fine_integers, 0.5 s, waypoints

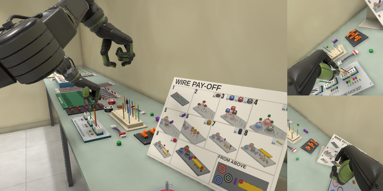R 503 -194 327, 0 0 -100, 100 0 0, 7, tips 17 31 107, 18 62 108, 7 44 74, -10 40 66, -21 39 60. L 492 124 129, 5 -3 -100, -100 2 -5, 0, tips 15 -37 125, 17 -51 126, 7 -44 70, -10 -41 62, -21 -40 57. Base. Camera 240 -896 424, 42 87 -24, 89 -45 -5
50254,-19436,32657,22232,22157,38,708,1710,3090,10652,1781,6244,10756,661,4351,7384,-1021,4010,6588,-2119,3908,5954,49159,12390,12925,-21873,22321,-788,0,1509,-3675,12487,1659,-5143,12558,662,-4387,7038,-962,-4101,6232,-2097,-4003,5653,0,0,0

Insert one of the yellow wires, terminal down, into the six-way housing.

50256,-19439,32653,22236,22164,52,736,1698,3081,10655,1736,6240,10753,659,4385,7319,-1029,3999,6586,-2150,3912,5910,49198,12449,11344,-21867,22315,-801,0,1501,-3429,12488,1647,-5361,12580,660,-4387,7072,-967,-4103,6254,-2106,-3960,5696,2,13,-1
